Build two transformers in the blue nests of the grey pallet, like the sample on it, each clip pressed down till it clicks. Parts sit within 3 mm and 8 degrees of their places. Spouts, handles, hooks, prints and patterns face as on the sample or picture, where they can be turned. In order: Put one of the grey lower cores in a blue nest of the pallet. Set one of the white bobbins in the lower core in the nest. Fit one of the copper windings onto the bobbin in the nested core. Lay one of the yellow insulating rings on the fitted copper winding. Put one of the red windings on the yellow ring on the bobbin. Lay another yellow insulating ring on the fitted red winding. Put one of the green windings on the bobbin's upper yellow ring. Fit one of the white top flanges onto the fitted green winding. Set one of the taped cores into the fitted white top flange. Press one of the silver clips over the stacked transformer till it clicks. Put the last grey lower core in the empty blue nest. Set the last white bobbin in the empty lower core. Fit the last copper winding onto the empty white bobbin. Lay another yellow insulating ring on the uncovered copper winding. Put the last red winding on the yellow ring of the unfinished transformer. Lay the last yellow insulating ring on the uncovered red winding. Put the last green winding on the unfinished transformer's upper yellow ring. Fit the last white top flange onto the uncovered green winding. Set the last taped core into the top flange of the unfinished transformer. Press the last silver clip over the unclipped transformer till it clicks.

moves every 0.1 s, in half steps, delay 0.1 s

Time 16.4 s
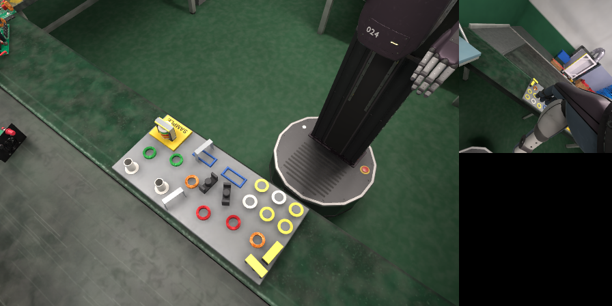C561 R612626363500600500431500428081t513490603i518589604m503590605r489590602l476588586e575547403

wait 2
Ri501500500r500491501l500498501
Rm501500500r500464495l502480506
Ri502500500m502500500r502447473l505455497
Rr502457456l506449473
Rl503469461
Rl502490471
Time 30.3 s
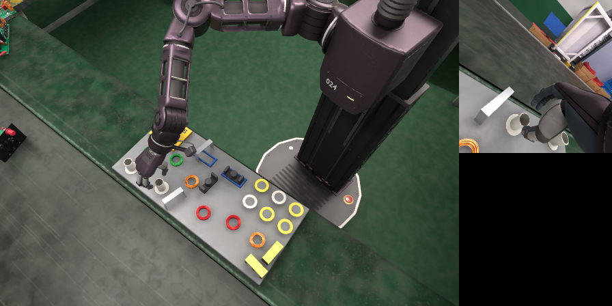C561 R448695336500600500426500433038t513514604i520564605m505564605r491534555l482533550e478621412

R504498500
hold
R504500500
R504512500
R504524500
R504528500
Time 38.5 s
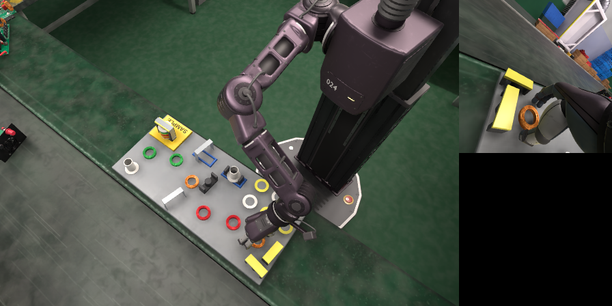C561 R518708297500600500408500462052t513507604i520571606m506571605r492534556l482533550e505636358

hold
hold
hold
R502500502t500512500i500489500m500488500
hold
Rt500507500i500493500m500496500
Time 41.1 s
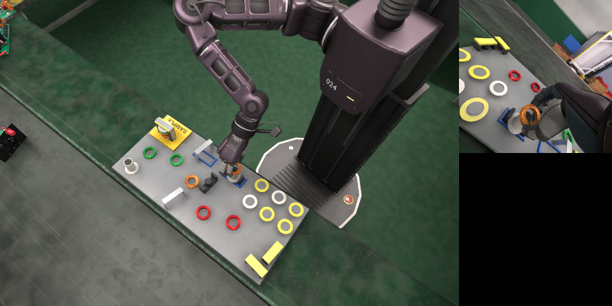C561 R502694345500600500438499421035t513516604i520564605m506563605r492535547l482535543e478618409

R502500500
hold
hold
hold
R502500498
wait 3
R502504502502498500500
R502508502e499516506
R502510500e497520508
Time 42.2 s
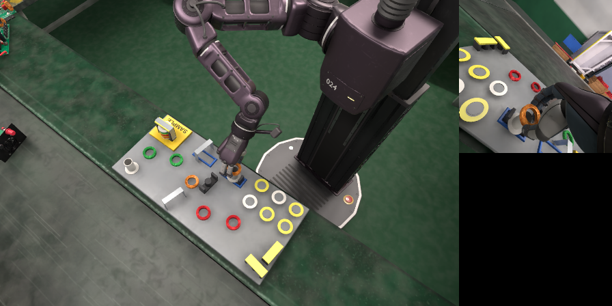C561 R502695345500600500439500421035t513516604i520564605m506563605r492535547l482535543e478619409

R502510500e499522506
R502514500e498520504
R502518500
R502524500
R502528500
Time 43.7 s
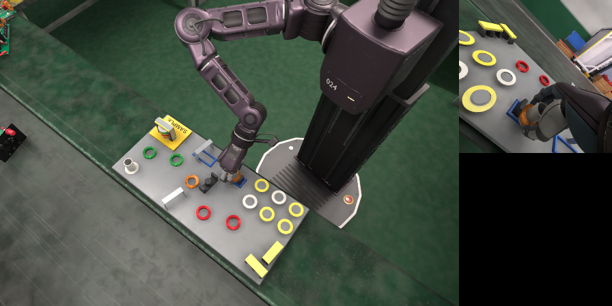C561 R502706345500600500439500421036t512515605i520564606m505563605r492536547l482535542e478630409

R502500500t501496500i500504500m500504500
R504488500t501494500i500507500m500507500r500500501l500500501
R504472498i500504500m500505500r500499505l500499503
R509454489t500497500r500499504l501498505
R516444482l500499503
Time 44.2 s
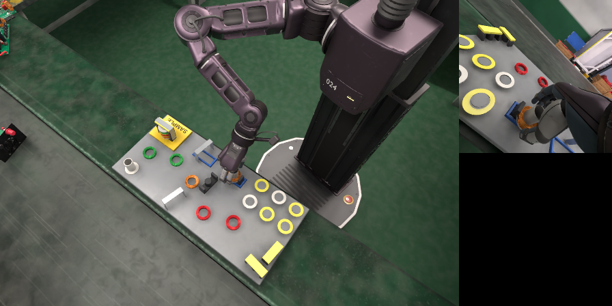C561 R502703345500600501439500421049t513509605i520570606m505570605r492534550l482534544e478628409

R520442476r500501503
R520448476r500500503l500500501
R516460482r500501503
R511474487r500500502l500500501
R505486493l500500501
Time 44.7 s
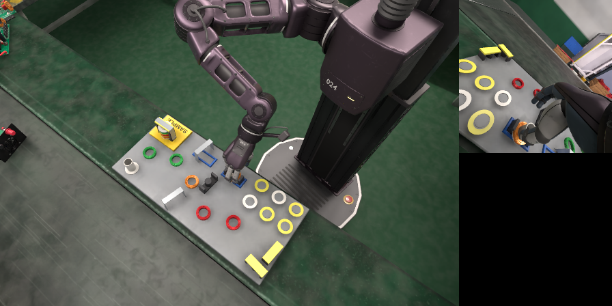C561 R506691340500600500439500421049t513508605i520570606m505570605r492535554l482533547e479620404

Rl500500501
Rr500499501l501499502
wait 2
Rt500498500i499503500m500496499
Rt500492501i497509501m499484491
Rt500486500i495515500m499469473
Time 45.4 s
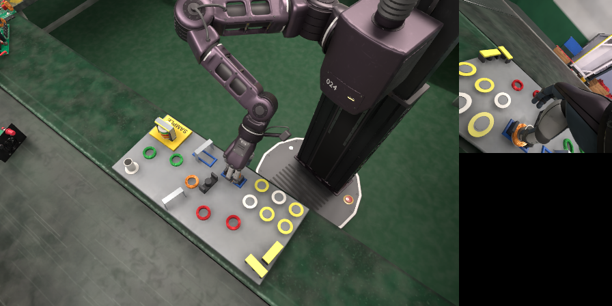C561 R507689339500600501439500421050t513507605i520572606m505568605r492534556l482533550e479619404

Rt500484498i494515498m500472466
Rm501485469
hold
hold
Rm500500497
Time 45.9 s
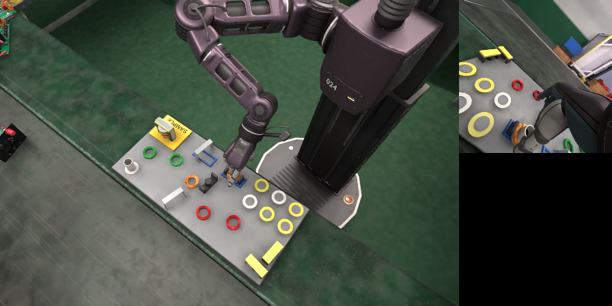C561 R507689339500600501439500421060t513490603i513589604m505537564r492534556l482533550e479619404

hold
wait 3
R507490493500498498500t500506501i499494501e503486494
R515484485498494496500t500512498i499489497
R527494467491482485500t500515491i500488493
R538512454483472473500t500513487i501488487
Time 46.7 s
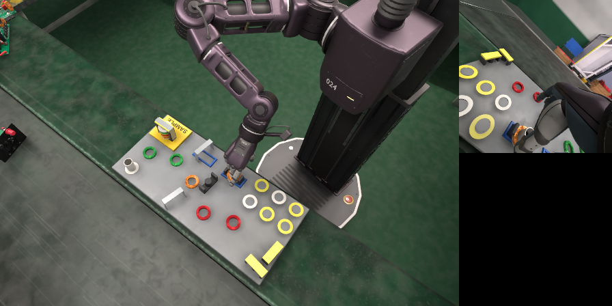C561 R508688338501600500440501420051t513496604i512582605m505537562r492534556l482533550e479617403

R541528446478464464500t500508497i500497500r500500499
R545536443480460460500t500500499i500499496
R545540441482460458500t500501499i500499499
R545542441486460457500t500504498i501493496m500500499r500500499l500500499
R539544448488466463500t500499498i500498496m500500501r500500501l500500501
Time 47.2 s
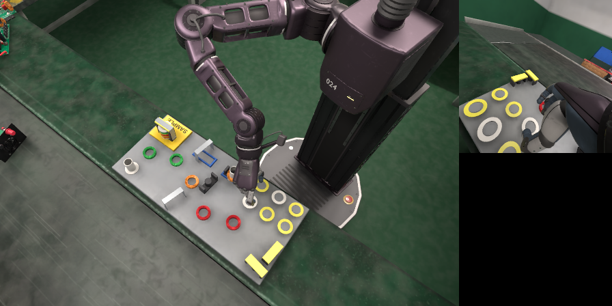C561 R519694324533594490468501405034t513508595i513571595m505537562r492534555l482533550e479626402

R532542457491474471500t500499499i500501499m500500501r500500501
R520538474494484482500t500503500i500498500m500500499r500500499l500500499
R509526487t500501497i500501498m500500499r499500500l500501500
R504516498t500502500i500497498r500500499l500500499
Rt499497499i499502498m500500501r500500501l500500501
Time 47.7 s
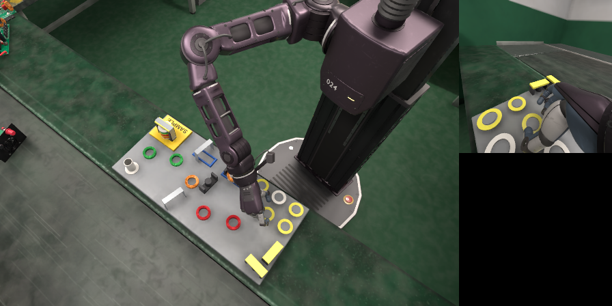C561 R526704315554584493487500401029t513511593i513568593m505537562r492533555l482533549e482628389

Rt499499499
Rt500499498
R502502500
R502512500
R502522500500502500500
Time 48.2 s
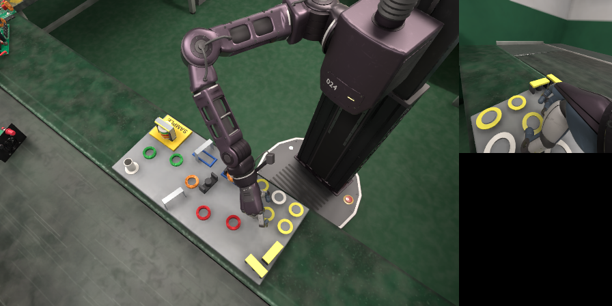C561 R526705315554584493487500401031t513509591i513570591m505537562r492533556l482533550e482629390

R504526500
R502524500
R502516500500500500500
R502508500
hold
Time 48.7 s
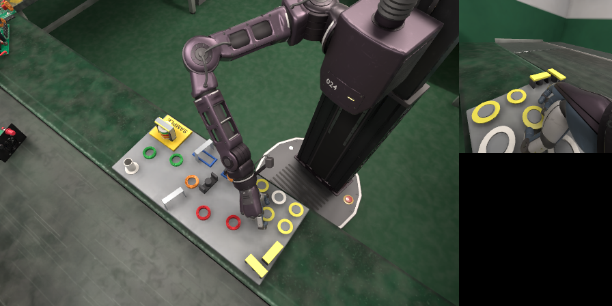C561 R526710315554584493486500401032t513509591i513570591m505537563r492533556l482533550e482635390

hold
hold
Rt500505499i500495500
hold
Rt501505500i501495500
Rt501504500i501495500
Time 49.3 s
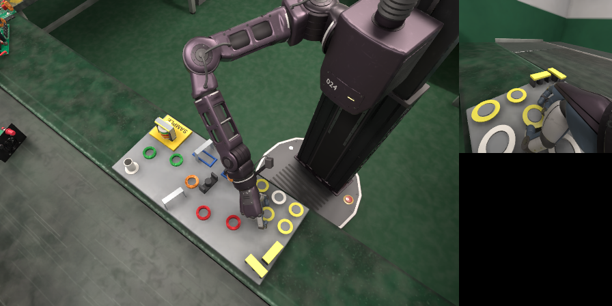C561 R526711315554584493486500401025t513513590i513565591m505537563r492533556l482533550e482635390

Ri501495500
Rt500502500i500495500
Rt500498500i500499500
Rt499502500i500497499m500500499r500500499l500500499
Rt500505499i501495498m500500497r500500497l501500498
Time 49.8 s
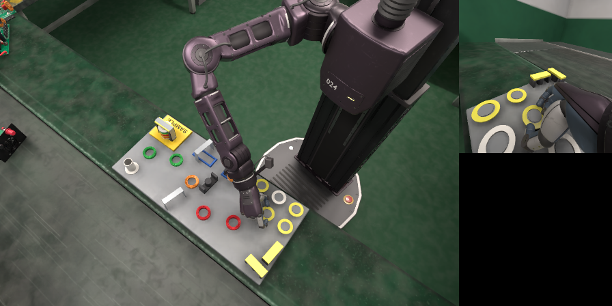C561 R526711315554584493486500401022t514514591i514561592m505537562r492533556l482533550e482635390

Rt500506499i501494498
Rt500507498i501492498m500500497l501500498
Rt500508498m500500497r500500498l500500498
Rr500500498
Rm500500497r500500498l500500498
hold
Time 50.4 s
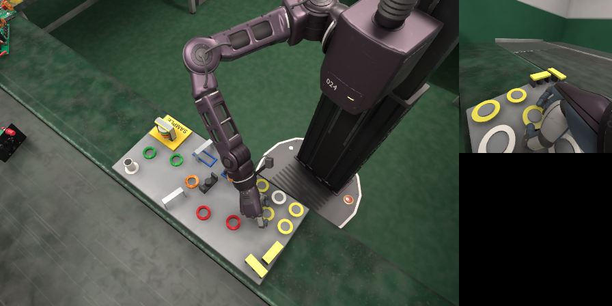C561 R526711315554584493486500401022t513515591i514561592m505537557r492533551l482533546e482635390

R502496498m500500498r500500498l501501498
R502490498m500500498r500500498
R502482502
R499472506m500501498r500501498l500500499
R488466517504508500500
R475466533508520499500e483482552
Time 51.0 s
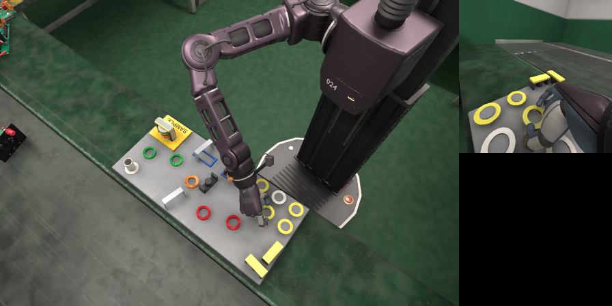C561 R525707315554584493486500401022t513515591i514562592m505537554r492534549l483534544e482632391

R464468546512530499500
R461470552512534499500
R457472556512536497500
R457476556514536497500
R457478556514534497500
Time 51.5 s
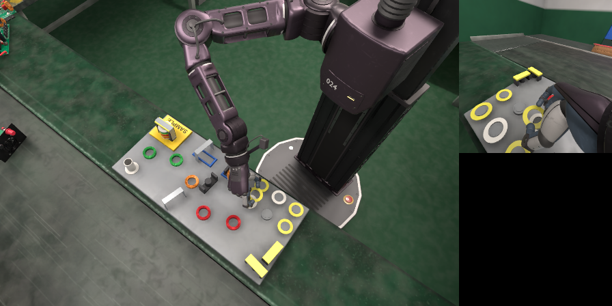C561 R516699327553584486462509408022t513515591i514562592m505538553r492534548l482534544e478630409

R457480556514534495500
R457484554510532495500e502482564
R461492550508526495500e504486558
R471502537506516497500
R486514519
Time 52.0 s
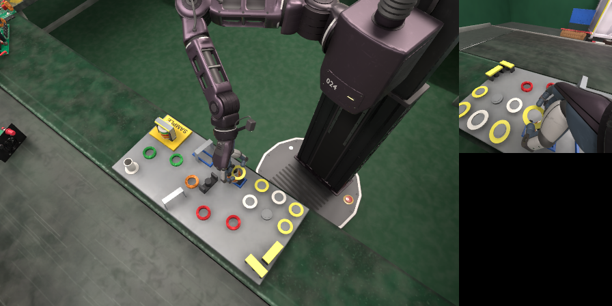C561 R505695341551583479438519424022t513515591i514562592m505538553r492534548l482534544e478626426

R497516506502502500500
R500510500
hold
hold
hold
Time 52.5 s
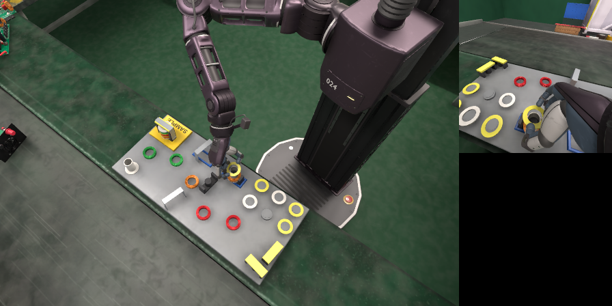C561 R502698344551583479436521427022t513515591i514562592m505538553r492534548l482534544e478628429

R502504498498494500500
R502508496496488500500
R502510496496490500500
R502508498
R504504504
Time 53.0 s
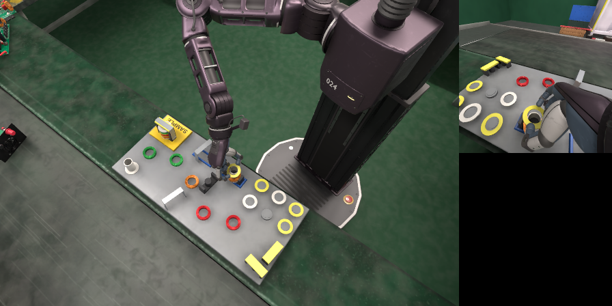C561 R502699343552583480440519422022t513515591i514562592m505538553r492534548l482534544e478628428

R505500506
R505500506
R506502503
R506504501494500505500
R504506502487500509500
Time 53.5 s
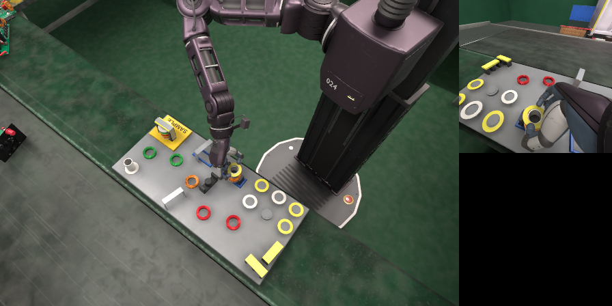C561 R503700344552583480440519422022t513515591i514562592m505538553r492534548l482534544e478628429

R502508500483500512500
R502510500481500512500
R502516500483500512500
R502520500487500509500e512544525
R502522500493500507500e511540515
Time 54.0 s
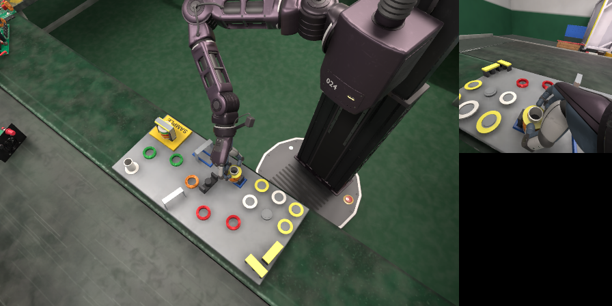C561 R503703344544584468439502421022t513515591i514562592m505538553r492534548l482534544e481638435

R500520500e509530509
R500516498e507522505
R502510498
hold
R504504500t501507498r499501499l500501499
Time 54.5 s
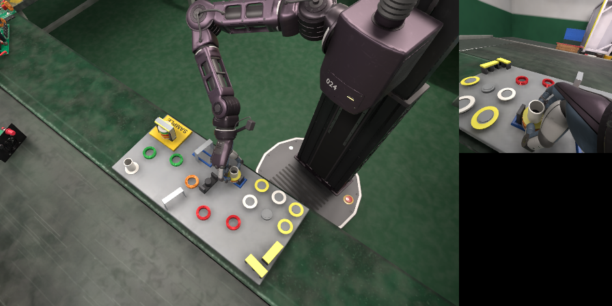C561 R503707344542584466439498421022t513515591i514562592m505538553r492534548l482534544e483645437

hold
hold
R504504500t500506498i501493498r500501500
Rt500502499i501498499r501500500
Rt500499500i500501500
R504502500t499496500i500503500r500499500
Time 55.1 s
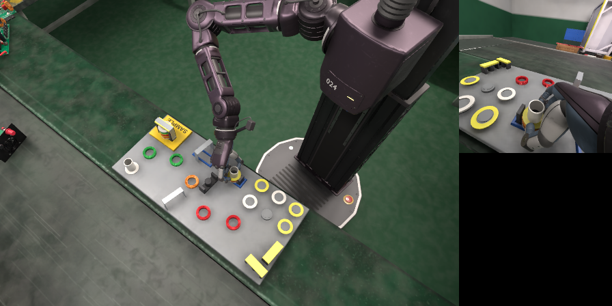C561 R503707344541585466439498421022t514515591i514562592m505538553r492535547l482535543e483645437

R504490500t499494500i499506500e503504510
R504472500t499490506i499515508m500499504r499499502l500498502
R502450496500498498500t499490508m500500505r500499505l500499504
R500438484500494500500m500500505
R502446454500490500500m500500505l500500502
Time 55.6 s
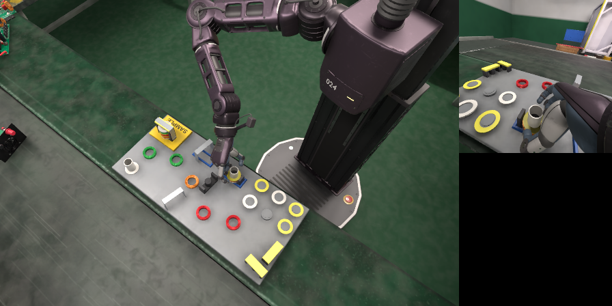C561 R503702344542584467439499420039t513505596i513576599m505537556r492534549l482533545e482643439

R501464424502488500500m500499504r500501503l500500501
R499492404502486500500m500499503r500501503l500500501
R500514400500486500500l500500501
R501530403500488500500m500500501r500500502l500500501
R500534414500490500500l500500501e504498399
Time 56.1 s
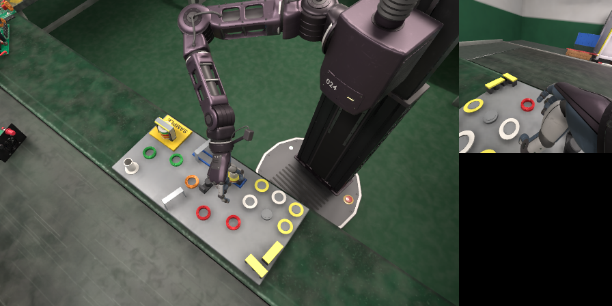C561 R502696325546584472449500414043t513502599i513578600m505536562r492534554l482533548e478638420

R499536430500492500500l501499502
R499534448
R501530472
R503524490
R502512498
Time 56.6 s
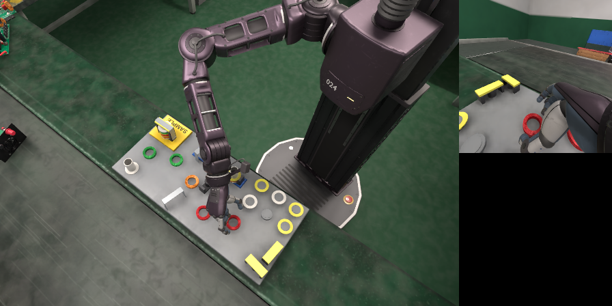C561 R502704309548584475454500411043t513502599i513578600m505536562r492534556l482532550e480639400

R502504500
hold
hold
R502512502t500502498i500495495
R502524502500498500500t500505494i500494494
